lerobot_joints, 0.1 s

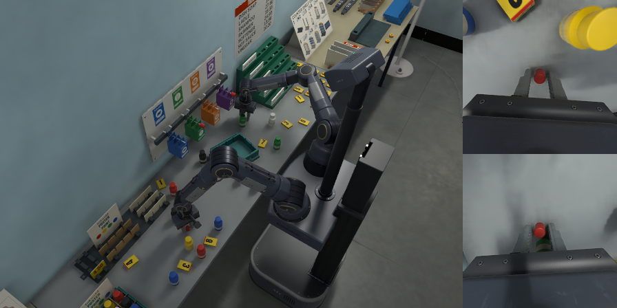R joints 38 68 54 76 104 -73 -70, 569 -276 17, 0 0 -100, -98 -18 0, 30. L joints 19 39 -22 99 -5 32 130, 410 442 17, 0 0 -100, 34 94 0, 30. Torso joints 511. Base. Camera -203 1014 1533, 35 -53 -77, -83 -56 0
{"right_j1.pos": 37.8, "right_j2.pos": 68.2, "right_j3.pos": 53.7, "right_j4.pos": 75.9, "right_j5.pos": 103.8, "right_j6.pos": -72.5, "right_j7.pos": -70.4, "right_grip.pos": 27, "left_j1.pos": 19.0, "left_j2.pos": 39.3, "left_j3.pos": -21.6, "left_j4.pos": 98.6, "left_j5.pos": -5.2, "left_j6.pos": 32.4, "left_j7.pos": 129.5, "left_grip.pos": 27, "t1.pos": 511.1, "forward.pos": 0.0, "left.pos": 0.0, "turn_left.pos": 0.0}

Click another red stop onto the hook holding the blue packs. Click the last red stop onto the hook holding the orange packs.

{"right_j1.pos": 37.8, "right_j2.pos": 68.2, "right_j3.pos": 53.8, "right_j4.pos": 75.8, "right_j5.pos": 103.9, "right_j6.pos": -72.6, "right_j7.pos": -70.5, "right_grip.pos": 0, "left_j1.pos": 18.8, "left_j2.pos": 39.3, "left_j3.pos": -21.7, "left_j4.pos": 98.7, "left_j5.pos": -5.2, "left_j6.pos": 32.4, "left_j7.pos": 129.6, "left_grip.pos": 0, "t1.pos": 511.1, "forward.pos": -0.1, "left.pos": 0.0, "turn_left.pos": 0.0}
